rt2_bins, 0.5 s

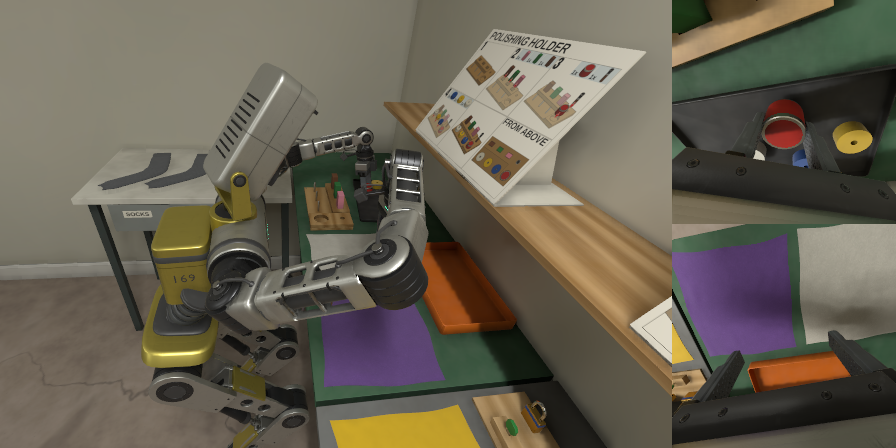R 394 -85 185, 0 0 -100, 0 100 0, 110. L 527 474 45, 15 -10 -98, 56 83 0, 49. Base. Camera 95 -673 661, 22 80 -55, 97 -22 8

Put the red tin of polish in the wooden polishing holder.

0 128 128 128 128 128 128 0 106 55 145 127 129 98 165 128 128 128
